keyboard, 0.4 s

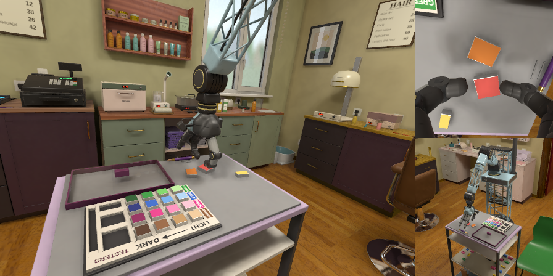R 3 276 637, -2 100 4, -54 -4 84, 45, tips 0 -35 158, 30 125 156, 0 33 160, -30 124 157. Base. Camera 329, 2 28 96, 100 -8 0

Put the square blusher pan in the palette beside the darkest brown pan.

> d15 f6 w20 q11
